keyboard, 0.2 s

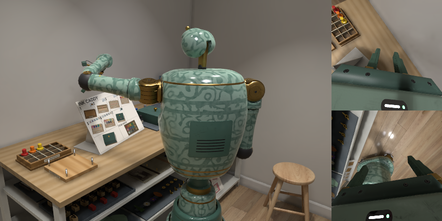R 352 882 1653, 0 100 0, 99 0 12, 110. L -465 457 1687, -59 80 -4, -8 -1 100, 36. Base. Camera 1573, 1 32 95, 100 -2 0

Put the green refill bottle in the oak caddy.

B 26 -23 -0.1
